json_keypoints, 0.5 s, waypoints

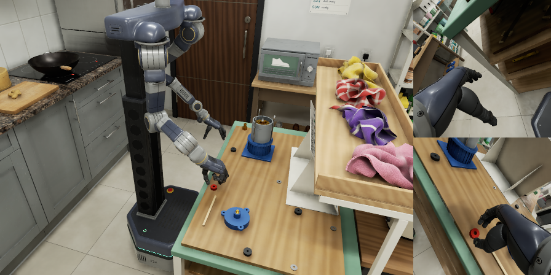R 365 -315 856, 0 0 -100, 86 51 0, 33, tips 15 23 125, 24 71 126, 7 71 126, -10 40 66, -21 39 60. L 190 289 669, 0 0 -100, -96 -29 0, 96, tips 15 12 123, 21 -106 124, 4 -106 125, -13 -107 122, -28 -104 102. Base. Camera 614 -1227 1655, -25 81 -53, 95 31 2
{"right": {"points": [365.1, -314.7, 975.7, 342.4, -327.9, 855.7, 388.0, -301.1, 855.7], "thumb": [14.9, 22.9, 124.8], "index": [23.7, 70.9, 125.5], "middle": [6.7, 70.8, 125.5], "ring": [-10.1, 40.2, 66.0], "little": [-21.0, 39.4, 59.8]}, "left": {"points": [190.3, 288.7, 788.9, 134.9, 271.5, 668.9, 245.7, 305.6, 668.9], "thumb": [15.0, 12.0, 123.1], "index": [21.1, -105.7, 124.2], "middle": [4.0, -106.2, 125.3], "ring": [-12.6, -106.9, 121.5], "little": [-28.2, -104.4, 102.2]}, "base": [0.0, 0.0, 0.000]}

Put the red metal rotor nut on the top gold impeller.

{"right": {"points": [365.2, -315.1, 949.3, 342.5, -328.3, 829.3, 388.1, -301.5, 829.3], "thumb": [15.1, 22.9, 124.8], "index": [23.6, 71.0, 125.5], "middle": [6.6, 70.9, 125.5], "ring": [-10.2, 40.8, 65.4], "little": [-21.4, 39.5, 59.3]}, "left": {"points": [190.4, 288.8, 788.8, 135.1, 271.5, 668.8, 245.9, 305.7, 668.8]}}
